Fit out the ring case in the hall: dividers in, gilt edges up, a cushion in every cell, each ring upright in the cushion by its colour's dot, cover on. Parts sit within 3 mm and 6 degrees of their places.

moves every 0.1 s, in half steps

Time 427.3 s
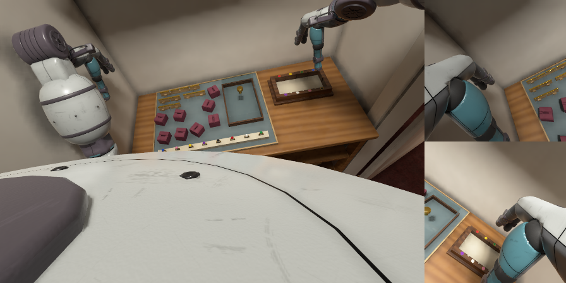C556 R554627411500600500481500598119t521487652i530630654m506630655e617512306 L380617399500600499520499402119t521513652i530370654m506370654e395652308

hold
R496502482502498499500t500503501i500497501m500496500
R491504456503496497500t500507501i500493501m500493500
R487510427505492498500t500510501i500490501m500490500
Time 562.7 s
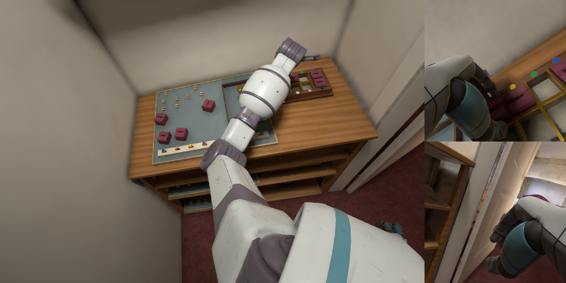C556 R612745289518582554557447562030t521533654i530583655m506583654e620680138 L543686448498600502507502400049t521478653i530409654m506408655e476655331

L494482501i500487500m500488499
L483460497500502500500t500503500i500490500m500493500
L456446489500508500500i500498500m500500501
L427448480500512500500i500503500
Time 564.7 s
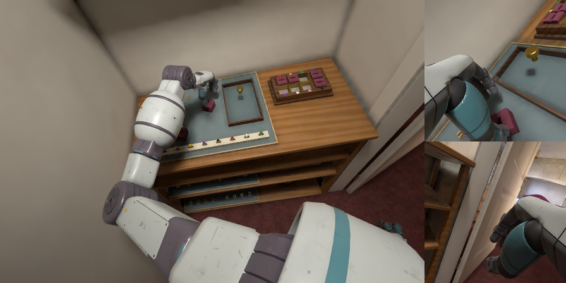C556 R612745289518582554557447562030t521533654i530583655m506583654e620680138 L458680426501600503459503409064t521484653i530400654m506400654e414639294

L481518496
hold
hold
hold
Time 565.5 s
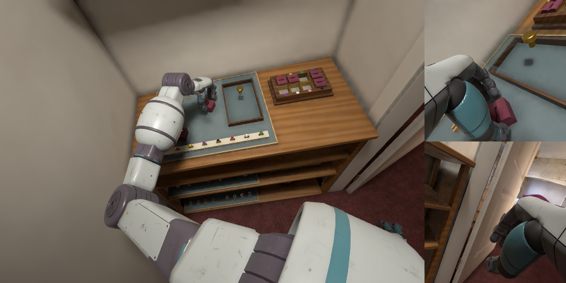C556 R612745289518582554557447562030t521533654i530583655m506583654e620680138 L456687426501600503459503409055t521480653i530404654m506405654e414641293

L500516500t500497500i500505500m500505500
Lt500497500m500505500
L500500500t500497500i500504500m500505500
L500502500500502500500t500496500i500504500m500505500
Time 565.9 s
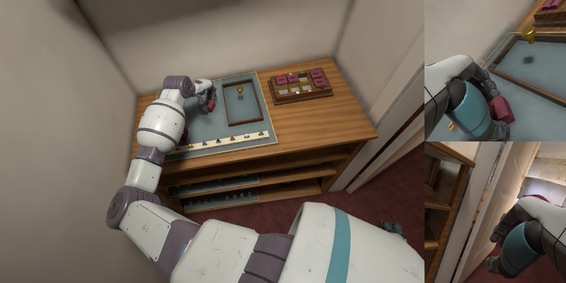C556 R612745289518582554557447562030t521533654i530583655m506583654e620680138 L456689426501600503460503409046t521477653i530409654m506411654e415642292

Li500504500m500505500
L500500500500500500500t500501500i500504500m500499500
Lt500500501i500499500m500501500
L502496499t500493499i500502499m500503499
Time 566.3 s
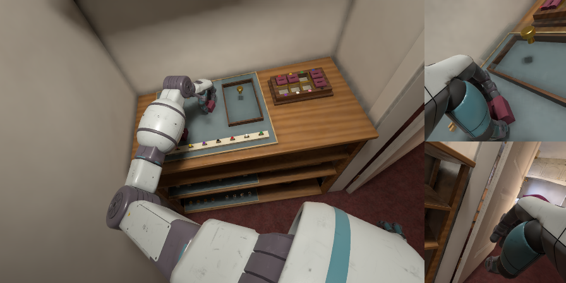C556 R612745289518582554557447562030t521533654i530583655m506583654e620680138 L456689426501600503459503409044t521477653i530412654m506412655e415642292

L504474500500504500500t501485498i500507499m500505499
L512448501500510500500t501481496i500511498m500506498
L521422502500518500500t501483497
L529410502500526500500t501482497i499512498m500508498
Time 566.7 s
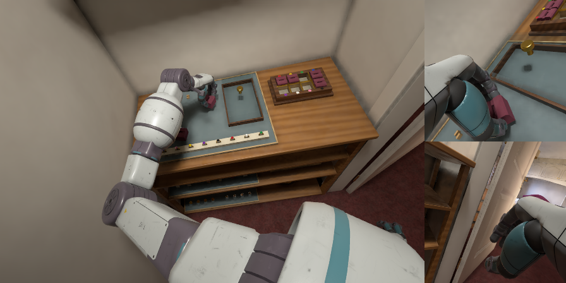C556 R612745289518582554557447562030t521533654i530583655m506583654e620680138 L459680426501600503453504412040t521474653i530413654m506413654e413638294

L545412504499532498500
L562424505499534498500
L578442509497534499500
L594458511497532499500
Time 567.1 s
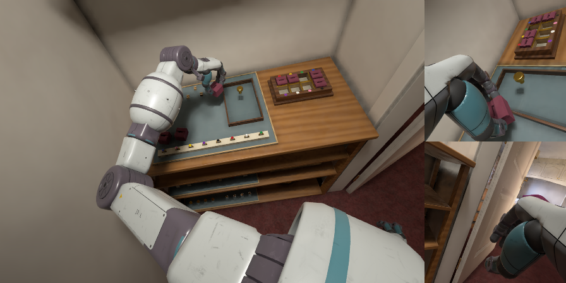C556 R612745289518582554557447562030t521533654i530583655m506583654e620680138 L471663427502600503433503426040t521474653i529414655m505414655e413629304

L603474509499528498500
L605484510501526497500
L607492509499524498500
L607498509500524500500
